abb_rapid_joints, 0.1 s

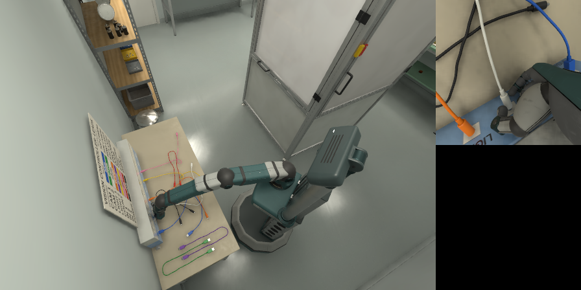R joints -48 71 46 40 -122, 597 545 41, 79 12 -60, -60 34 -72, 15, tips 21 25 106, 17 67 108, 7 44 66. Torso joints 621. Base. Camera 97 591 1283, 30 -45 -84, -82 -57 1
MoveAbsJ [-48.2,70.6,46.3,39.5,-122.4], vmax, fine, tool0;
g_MoveTo 15.2;
Set_thumb [20.6,25.3,106.1];
Set_index [17.4,67.3,107.8];
Set_middle [6.6,43.7,65.8];
Set_torso [620.6];
Set_base [0.0,0.0,0.0];

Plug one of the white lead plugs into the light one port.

g_MoveTo 18.3;
Set_thumb [17.6,24.3,106.1];
Set_index [16.3,70.7,107.5];
Set_middle [6.6,43.4,71.1];
